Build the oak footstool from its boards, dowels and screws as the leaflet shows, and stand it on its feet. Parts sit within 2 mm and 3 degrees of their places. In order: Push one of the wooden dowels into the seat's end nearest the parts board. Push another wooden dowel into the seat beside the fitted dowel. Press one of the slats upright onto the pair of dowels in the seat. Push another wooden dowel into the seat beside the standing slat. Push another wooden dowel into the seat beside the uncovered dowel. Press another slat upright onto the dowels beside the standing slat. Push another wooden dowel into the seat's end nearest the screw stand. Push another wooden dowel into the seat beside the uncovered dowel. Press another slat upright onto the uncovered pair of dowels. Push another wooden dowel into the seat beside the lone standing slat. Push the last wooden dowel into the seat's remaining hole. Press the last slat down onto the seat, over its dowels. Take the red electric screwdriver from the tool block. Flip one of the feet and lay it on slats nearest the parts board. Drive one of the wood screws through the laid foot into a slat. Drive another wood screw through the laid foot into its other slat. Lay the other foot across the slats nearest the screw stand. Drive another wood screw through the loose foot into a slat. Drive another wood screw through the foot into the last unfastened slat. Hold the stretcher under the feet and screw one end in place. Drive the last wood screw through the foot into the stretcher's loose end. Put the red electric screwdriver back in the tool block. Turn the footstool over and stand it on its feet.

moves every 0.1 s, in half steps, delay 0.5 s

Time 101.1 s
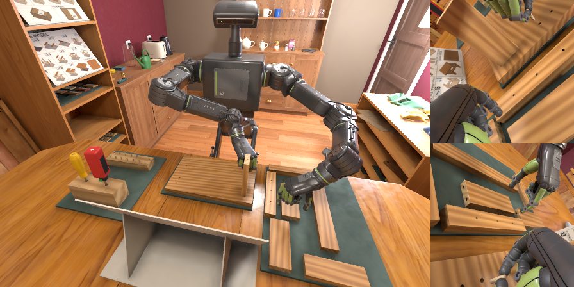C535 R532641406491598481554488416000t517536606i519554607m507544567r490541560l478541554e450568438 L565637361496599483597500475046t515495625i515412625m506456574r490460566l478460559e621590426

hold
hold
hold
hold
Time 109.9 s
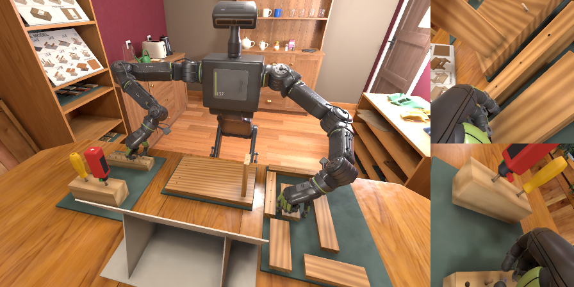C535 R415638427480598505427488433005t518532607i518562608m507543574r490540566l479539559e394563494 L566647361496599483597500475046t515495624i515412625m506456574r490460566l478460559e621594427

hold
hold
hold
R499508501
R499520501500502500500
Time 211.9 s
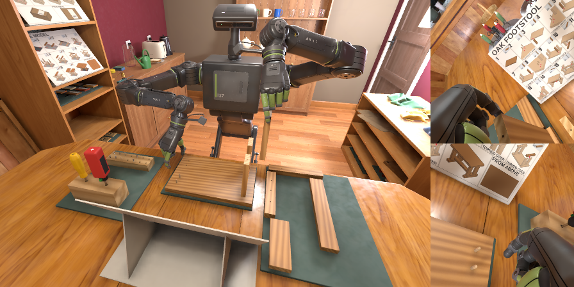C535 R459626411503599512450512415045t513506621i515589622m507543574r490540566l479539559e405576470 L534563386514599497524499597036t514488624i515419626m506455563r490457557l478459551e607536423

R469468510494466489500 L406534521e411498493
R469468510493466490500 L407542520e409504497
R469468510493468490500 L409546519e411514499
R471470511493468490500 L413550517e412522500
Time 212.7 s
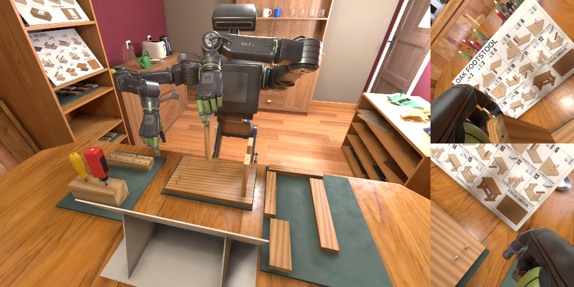C535 R445614415514599508499508400045t515506621i515589623m507543574r490540566l479539559e393573497 L491575396514599497524499597036t514488624i515419626m506455563r490457557l478459551e567533419

R471470508494466492500 L454554511e448554500
R472468509495466490500 L466546510
R471468511495468490500 L479532505
R469468510493466490500 L487524505e482524502
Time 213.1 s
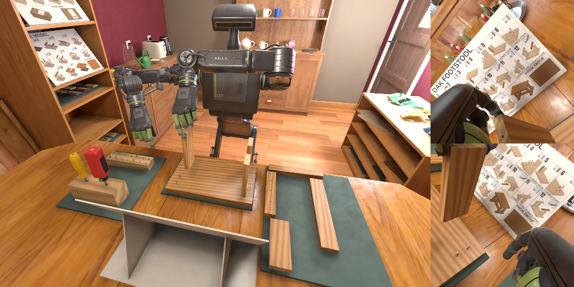C535 R438607417519598507525503403045t515506621i515589623m507543574r490540566l479539559e391572505 L473588399514599497524499597036t514488624i515419626m506455563r490457556l478459551e550540420

R473472508493470493500 L496512504e490520499
R479476508496474493500
R489484506498484496500
hold
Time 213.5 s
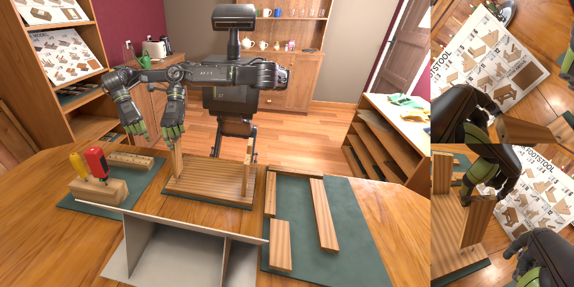C535 R431601419524597509548496412045t515506621i515589623m507543574r490540566l479539559e391572507 L464599401514599497524499597036t515488625i515419626m506455563r490457556l478459551e541548420

hold
hold
hold
hold
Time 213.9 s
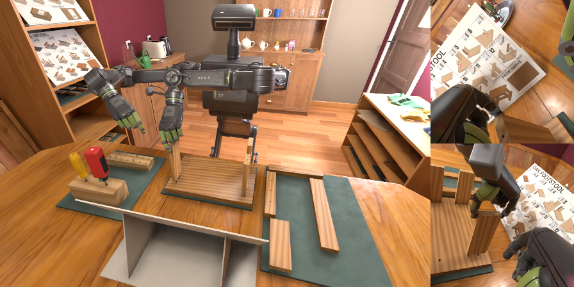C535 R426596420528595510563490423045t515506621i515589623m507543574r490540566l479539559e391572505 L463601401514599497524500597036t515488625i515419626m506455563r490457556l478459551e540551420

R506498500 L506498500
hold
hold
L503496503
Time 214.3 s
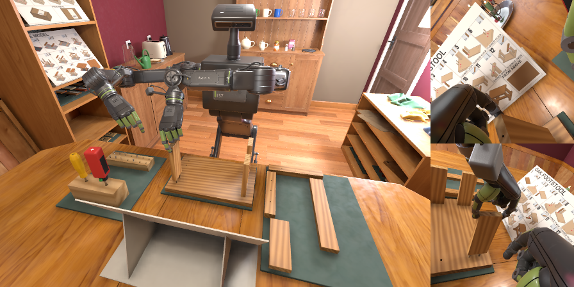C535 R426596420528595510563490423045t515506621i515589623m507543574r490540566l479539559e391572504 L463601401514599497524500597036t515488625i515419626m506455563r490457556l478459551e540551420

hold
hold
L503498503
hold
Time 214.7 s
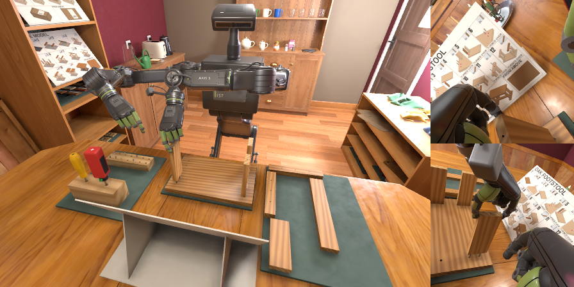C535 R427596420528595511563490423045t515506621i515589623m507543574r490540566l479539559e391572504 L464601401514599497524500597036t515488625i515419626m506455563r490457556l478459551e541551420

L502500504
hold
L503498506500502500500
L503500506
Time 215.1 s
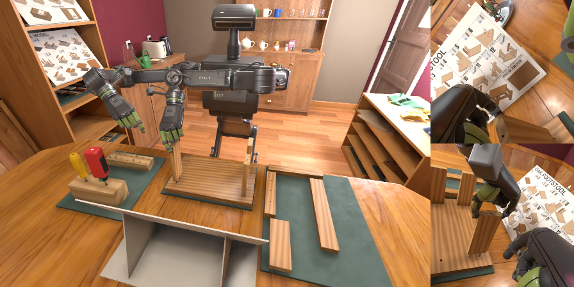C535 R427596420528596510563490423045t515506621i515589623m507543574r490540566l479539559e391572504 L464601401514599497524500597036t515488625i515419626m506455563r490457556l478459551e541551420

L502502504
L501504501t501478497
L501504501
L503506503
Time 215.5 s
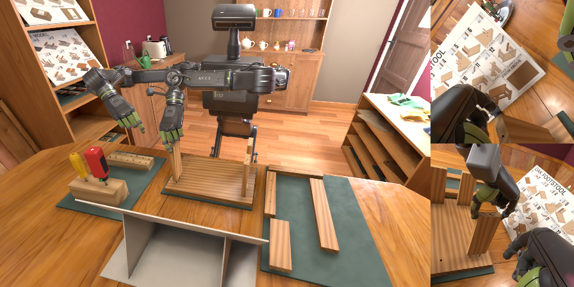C535 R427596420528595510563490423045t515506621i515589623m507543574r490540566l479539559e391572504 L464601401514599497524500597036t515488625i515419626m506455563r490457556l478459551e541551420

L503506503
L503510503
L503512503
L502512504
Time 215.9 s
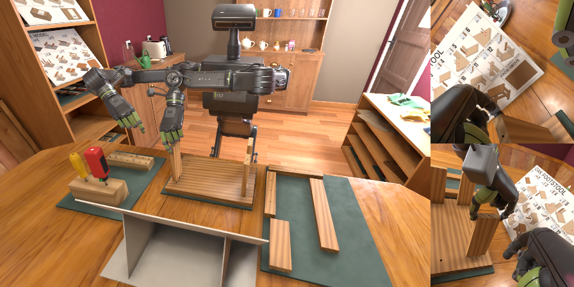C535 R427596420528596510563490423045t515506621i515589623m507543574r490540566l479539559e391572504 L463603402514599497525500597036t515488625i515419626m506455563r490457556l478459551e541552420

L503508503
hold
hold
hold
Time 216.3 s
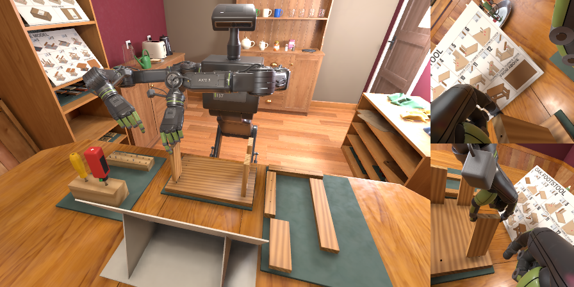C535 R427596420528596510563490423045t515506621i515589623m507543574r490540566l479539559e392572504 L463604402513599497525500597036t514488624i515419626m506455563r490457556l478459551e540552420

L503500503
L504498501
L506496503500498500500
L507494501
L506492500
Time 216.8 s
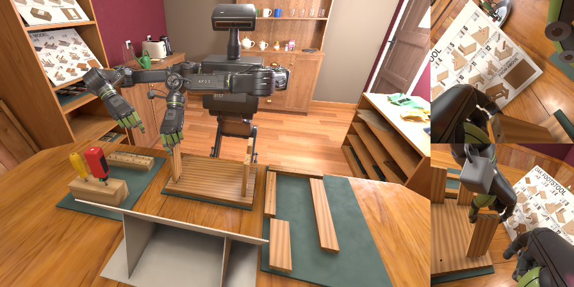C535 R427596420528596510563490423045t515506621i515589623m507543574r490540566l479539559e391572504 L463604402514599497525500597035t514487625i515419626m506455563r490457556l478459551e540553419

L504490498
hold
hold
hold
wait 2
